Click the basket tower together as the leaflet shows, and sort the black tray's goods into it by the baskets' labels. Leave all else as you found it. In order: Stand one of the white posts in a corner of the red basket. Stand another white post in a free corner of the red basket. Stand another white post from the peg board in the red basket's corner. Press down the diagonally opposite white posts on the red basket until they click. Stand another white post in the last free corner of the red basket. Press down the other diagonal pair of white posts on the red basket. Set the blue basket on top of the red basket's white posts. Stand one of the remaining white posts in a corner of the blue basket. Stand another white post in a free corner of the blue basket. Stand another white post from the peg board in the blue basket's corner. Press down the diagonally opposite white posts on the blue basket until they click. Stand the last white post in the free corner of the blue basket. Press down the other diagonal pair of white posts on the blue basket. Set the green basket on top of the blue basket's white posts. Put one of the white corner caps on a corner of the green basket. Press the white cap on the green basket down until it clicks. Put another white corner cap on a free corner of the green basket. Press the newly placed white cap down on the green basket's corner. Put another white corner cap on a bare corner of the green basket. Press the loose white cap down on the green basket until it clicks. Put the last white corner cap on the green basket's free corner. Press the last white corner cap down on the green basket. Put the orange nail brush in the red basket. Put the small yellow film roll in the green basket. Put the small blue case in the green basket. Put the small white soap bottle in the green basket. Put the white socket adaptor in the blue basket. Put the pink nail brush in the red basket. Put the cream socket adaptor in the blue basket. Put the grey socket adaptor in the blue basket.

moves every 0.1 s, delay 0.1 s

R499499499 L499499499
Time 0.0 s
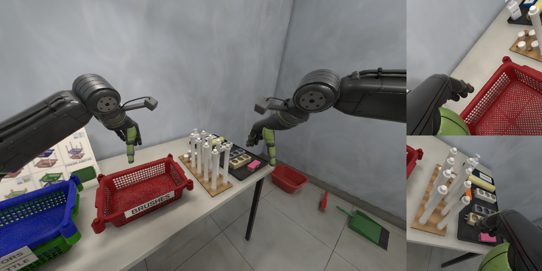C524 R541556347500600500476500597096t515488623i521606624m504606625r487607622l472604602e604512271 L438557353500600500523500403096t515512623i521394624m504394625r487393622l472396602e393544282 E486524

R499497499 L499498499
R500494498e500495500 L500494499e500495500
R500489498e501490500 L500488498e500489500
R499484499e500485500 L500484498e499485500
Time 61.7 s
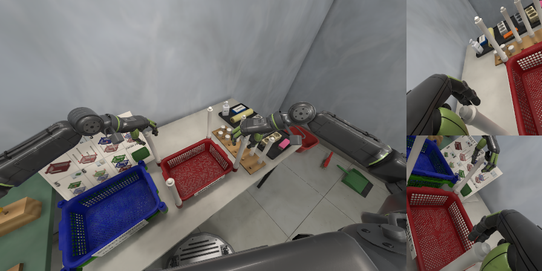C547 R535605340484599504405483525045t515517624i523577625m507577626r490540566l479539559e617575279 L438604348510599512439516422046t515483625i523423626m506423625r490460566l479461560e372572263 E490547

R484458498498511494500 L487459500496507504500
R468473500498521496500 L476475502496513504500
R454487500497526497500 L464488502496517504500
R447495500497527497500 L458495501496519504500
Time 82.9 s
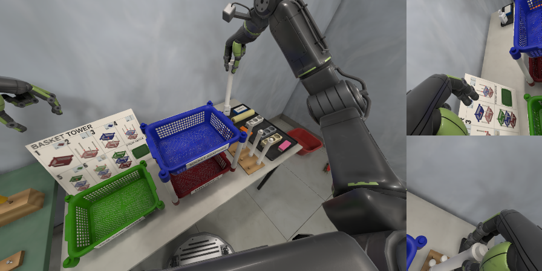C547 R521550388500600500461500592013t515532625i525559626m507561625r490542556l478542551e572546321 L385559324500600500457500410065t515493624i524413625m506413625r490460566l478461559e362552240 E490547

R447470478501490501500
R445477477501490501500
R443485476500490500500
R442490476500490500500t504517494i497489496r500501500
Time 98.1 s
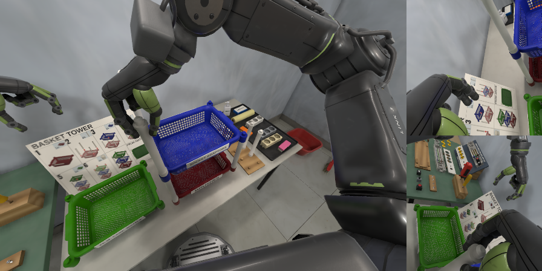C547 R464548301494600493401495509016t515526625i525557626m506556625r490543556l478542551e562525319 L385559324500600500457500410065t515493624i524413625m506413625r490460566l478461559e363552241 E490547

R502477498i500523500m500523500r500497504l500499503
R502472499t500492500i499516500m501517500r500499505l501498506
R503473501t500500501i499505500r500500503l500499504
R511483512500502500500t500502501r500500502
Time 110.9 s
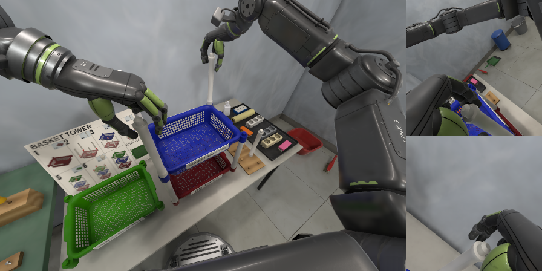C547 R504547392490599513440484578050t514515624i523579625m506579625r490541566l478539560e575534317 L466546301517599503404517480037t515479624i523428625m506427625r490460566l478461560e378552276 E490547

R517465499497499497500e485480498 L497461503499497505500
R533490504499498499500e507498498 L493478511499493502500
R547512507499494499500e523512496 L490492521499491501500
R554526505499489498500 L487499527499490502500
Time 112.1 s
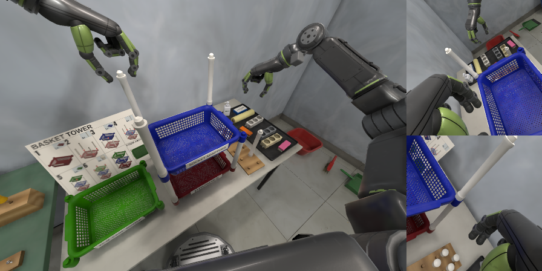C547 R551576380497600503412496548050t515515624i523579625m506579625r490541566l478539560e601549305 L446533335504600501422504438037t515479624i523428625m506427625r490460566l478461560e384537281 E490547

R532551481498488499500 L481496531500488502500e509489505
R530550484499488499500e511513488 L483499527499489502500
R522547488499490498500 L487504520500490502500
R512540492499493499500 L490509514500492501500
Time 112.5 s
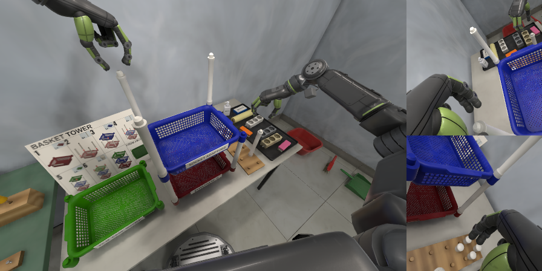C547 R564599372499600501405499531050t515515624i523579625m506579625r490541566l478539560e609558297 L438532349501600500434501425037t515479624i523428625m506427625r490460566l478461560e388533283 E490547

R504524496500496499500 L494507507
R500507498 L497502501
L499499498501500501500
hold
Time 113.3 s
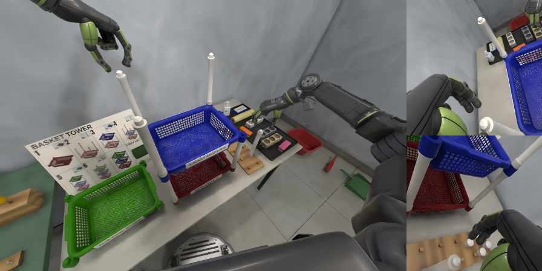C547 R567609371500600500404500526050t515515624i523579625m506579625r490541566l478539560e609561296 L436535352500600500438500422037t515479624i523428625m506427625r490460566l478461560e388533283 E490547

R497497499
hold
R499498499
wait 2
R501512497t500506500i500495500m500495500
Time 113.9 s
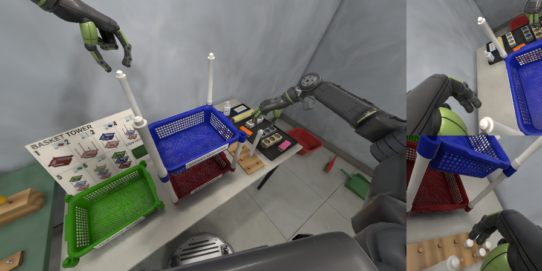C547 R566608371500600500404500526050t515515624i523579625m506579625r490541566l478539560e609561296 L436535352500600500438500422037t515479624i523428625m506427625r490460566l478461560e388533283 E490547

R502525496
R501528496i500495500m500495500
R500526498t500504500i500496500m500495500
R499525499500500500500t500504500i500496500m500495500
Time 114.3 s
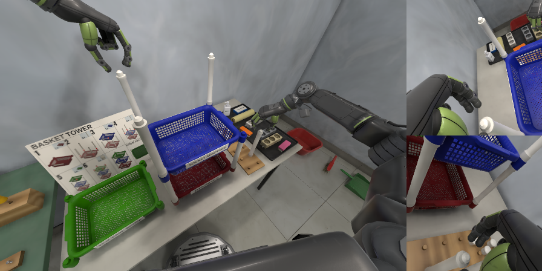C547 R567617370500600500404500526040t515520624i523575625m506575625r490541566l478539560e609564295 L436535352500600500438500422037t515479624i523428625m506427625r490460566l478461560e388533283 E490547

R499523499i500496500m500495500
R499514499t500504500i500496500m500495500
R499504499t500504500i500496500m500495500
Rt500504500i500496500m500495500
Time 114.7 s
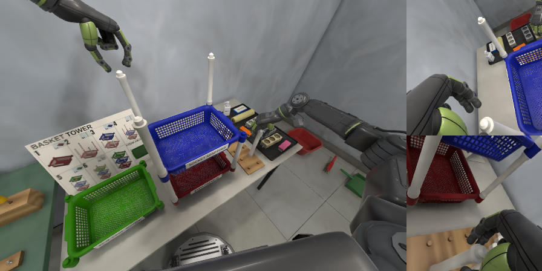C547 R567627370500600500404500526031t515524624i523570625m506569625r490541566l478539560e608568295 L436535352500600500438500422037t515479624i523428625m506427625r490460566l478461560e388533283 E490547

Rt500504500i500496500m500495500
Rt500504500i500496500m500495500
Rt500504500i500496500m500495500
Rt500504500i500496500m500495500
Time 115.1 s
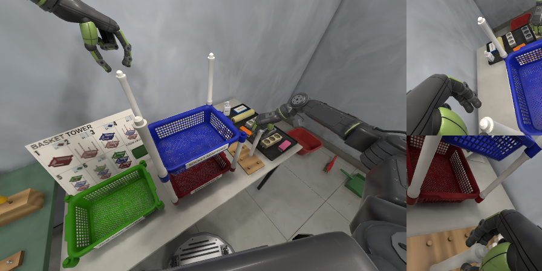C547 R567627371500600500404500526020t515528624i523565625m506562625r490541566l478539560e608568296 L436535352500600500438500422037t515479624i523428625m506427625r490460566l478461560e388533283 E490547

R499497499t500499500i500496500m500498500
R499490498t500499500i500495500m500501500
R499480498i500495500
R498468497t500506499i500499500m500497499
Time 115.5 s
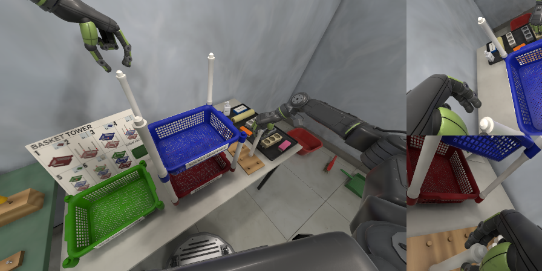C547 R567625370500600500404500526017t515528625i524560626m506560626r490541566l478539560e608567295 L436535352500600500438500422037t515479624i523428625m506427625r490460566l478461560e388533283 E490547

R494458495t501514497i499497499m500493498r500500497l501501498e503484500
R488450491i499497498e504482498
R483445486t502512497i499494498r500500497l501500497e504481498
R479443483t502514496i499493497m499493497r500500497l501500497
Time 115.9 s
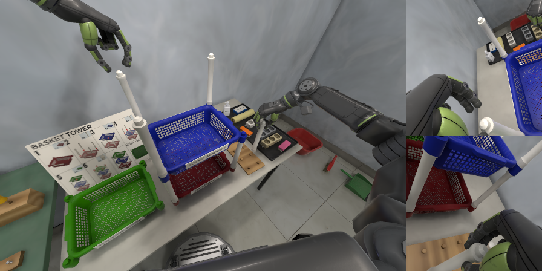C547 R565609369500600500404500526014t515531625i524560626m507559626r490541564l479540558e610561294 L436535352500600500438500422037t515479624i523428625m506427625r490460566l478461560e388533283 E490547

R476443481t502516495i499492497m499492496r500500497
R474444481t501516495r500500497l500500498
R475444482t501517494i498492497r500500497l500500498
R476443483t501519493i498491496m500491496l500500498
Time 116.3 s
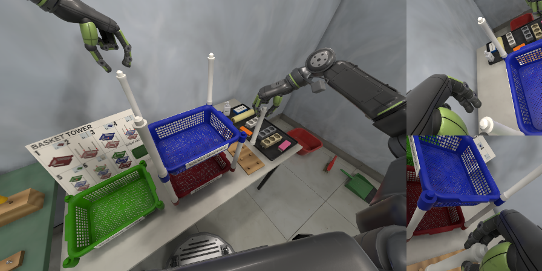C547 R555584362500600500404500526013t515531624i524560625m506558625r490540561l479540555e611554294 L436535352500600500438500422037t515479624i523428625m506427625r490460566l478461560e388533283 E490547

R477443483t502521492i498490496r500501497l500501498
R477442482500500499500t502522492i498489496m500490495l500501498e488477511
R477443480t501515496i498492498m499493497r500501498l500501498e485474513
R478448479r500501498e485476511
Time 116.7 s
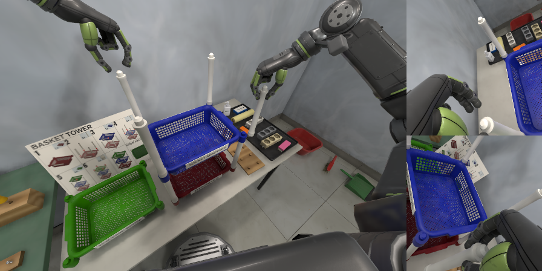C547 R544559354500600500404500526013t515532624i524560625m507558625r490541558l479540553e607546298 L436535352500600500438500422037t515479624i523428625m506427625r490460566l478461560e388533283 E490547

R478456480l500501499
R478471480t501515495i499492497m500493497r499501499
R480485482 L500499498
R488495489
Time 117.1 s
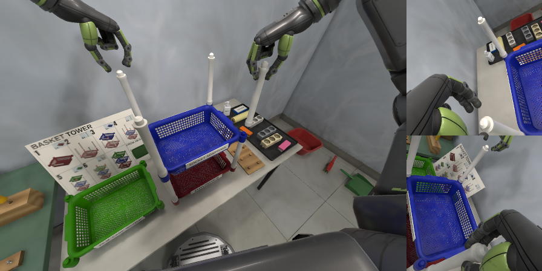C547 R535540346500600500403500526013t515531624i523560625m505558625r490542556l478541551e602537302 L436535352500600500438500422037t515479624i523428625m506427625r490460566l478461560e388533284 E490547

R496498495
hold
hold
hold
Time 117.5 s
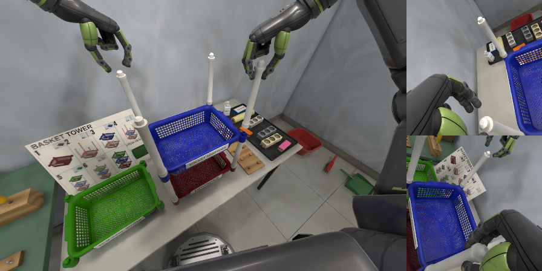C547 R531539343500600500403500526013t515531624i524560625m506558625r490542556l478542551e601536302 L436535352500600500438500422037t515479624i523428625m506427625r490460566l478461560e388533283 E490547

hold
R500500499
R500500498
hold
hold
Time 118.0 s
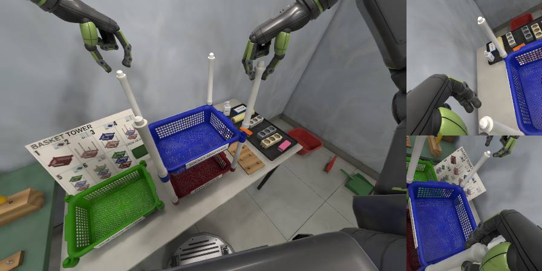C547 R532539343500600500403500526013t515531624i524560625m506558625r490542556l478542551e601536302 L436535352500600500438500422037t515479624i523428625m506427625r490460566l478461560e388533283 E490547

hold
R502507492503500501500
R503514485506500502500
R502513488
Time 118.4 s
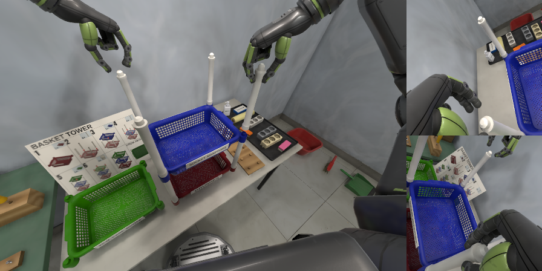C547 R532542341499600503403498526013t515531624i524560625m506558625r490542556l478542551e603537301 L436535352500600500438500422037t515479624i523428625m506427625r490460566l478461560e389533283 E490547

R501508495
R499506499
R499507499
R499508499
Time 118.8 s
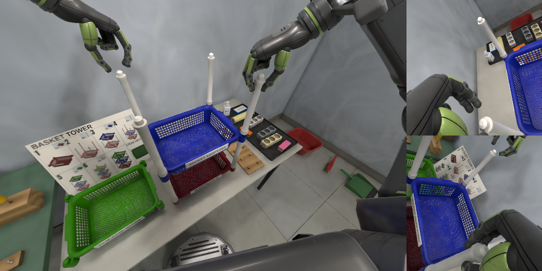C547 R532546340498600505403497526013t515531624i524560625m506558625r490542556l478542551e606540298 L436535352500600500438500422037t515479624i523428625m506427625r490460566l478461560e388533284 E490547

R500506498
R500503498
hold
hold
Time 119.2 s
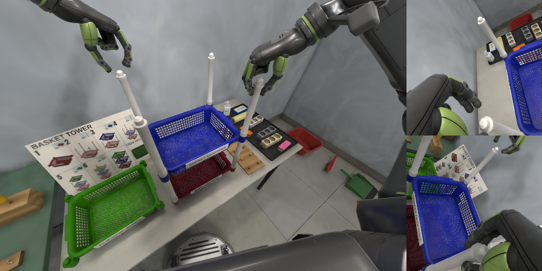C547 R532548340498600505404497526013t515531624i524560625m506558625r490542556l478542551e608542297 L436535352500600500438500422037t515479624i523428625m506427625r490460566l478461560e388533284 E490547

Rr500501500
Rt500512497i499494498m500495498
R499500499500500501500t500504499i500498499m500498499 L500503499501500499500
Rt500499500i500501500m500501500r500499500 L500506498502500498500
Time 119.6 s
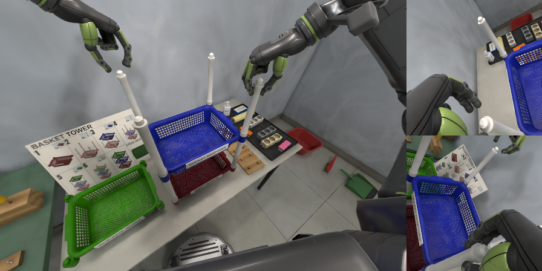C547 R532548340498600505404497526013t515531624i524560625m506558625r490543556l478542551e608542297 L436535352500600501438500422037t515479624i523428625m506427625r490460566l478461560e388533284 E490547

R500501498t500497500i500503500m500503500 L499511498503500497500
R500502498500500501500t500495500i500505500m500505500 L498514498504500497500
R500503499500500502500t500489500i500513500m500515500r500498503l501498502 L498517498505500496500
R500503499501500503500t501493500i500510500m500512500r500499506l501498506 L499518498505500495500
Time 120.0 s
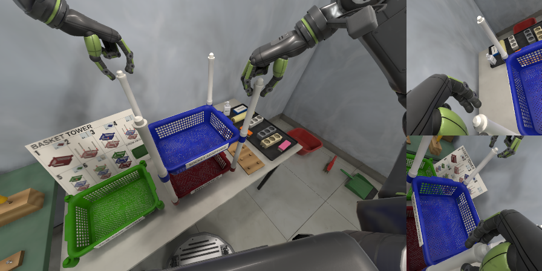C547 R532549340496600505404495526022t515526624i524564625m506563625r490542556l478542551e608543297 L436541352504600506438507422037t515479624i523428625m506427625r490460566l478461560e385538281 E490547

R500504499501500504500r500499506l500499504 L499518498505500496500
R500507498500500506500m500501500l500499503 L499518498505500496500
R500510499500500507500r500500502l500500502 L500517498505500496500
R500511500500500507500r500500502l500500503 L500516499505500496500
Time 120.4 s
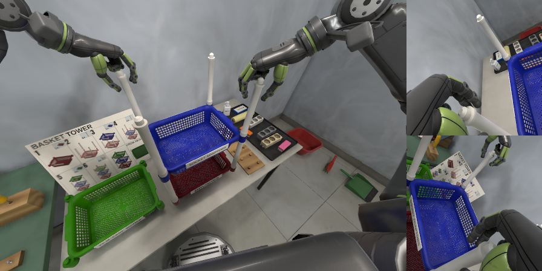C547 R532552340489599506404488526037t515521624i524572625m506573625r490540563l478539556e611545294 L436549352511599513439517423037t515479624i523428625m506427625r490460566l478461560e379547277 E490547

R500510499500499508500r500500502 L499514499
R500509499500500507500r500500502 L499513499502500499500
R500508499500500504500r500500502l501500501 L500510499501500499500
R499508499 L500509499
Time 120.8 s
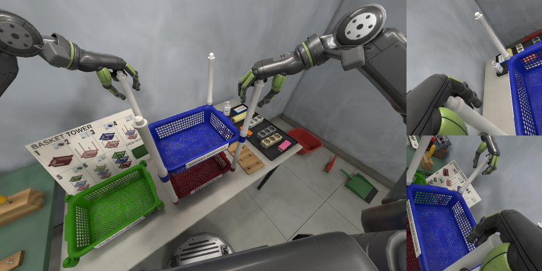C547 R532557340479598506406478526037t515520624i524572625m506572625r490540565l478540559e614549290 L436556352514597518440522423037t515479624i523428625m506427625r490460566l478461560e376552274 E490547

R499507499 L499508499
R500506500 L498508499
R500506500
hold
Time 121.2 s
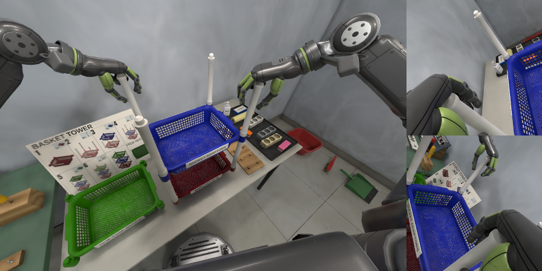C547 R532559341478597506406477526037t515520624i524572625m506572625r490540566l479539559e615551289 L436558353515597518440523424037t515479624i523428625m506427625r490460566l478461560e375554273 E490547

hold
R500510502e502499497 L499512502e498501498
R499514502 L499517502
R500517501 L498521501
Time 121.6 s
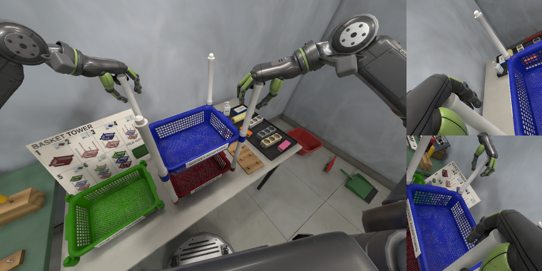C547 R532559342477597507406476526037t515520624i524572625m506572625r490540566l479539559e615550289 L436558353515597519440524424037t515479624i523428625m506427625r490460566l478461560e375554273 E490547

R500518502 L498523502
R499519502 L498523502
hold
hold
hold
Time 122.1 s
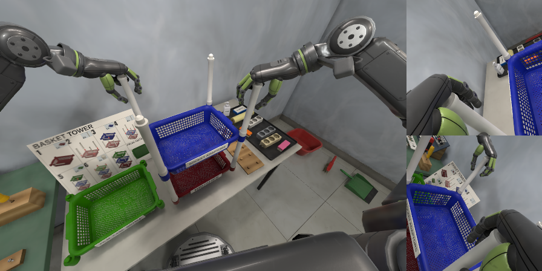C547 R531559342477597507406476526037t515520624i524572625m506572625r490540566l479539559e615550290 L436558354515597520440525424037t515479624i523428625m506427625r490460566l478461560e374555274 E490547

R500506500t500496500i500505500m500505500 L499508501t500504500i500495500m500496500
R500493499 L500492500
R499476500499500497500 L500475501497500502500
R500458498499500494500 L499458498496500503500
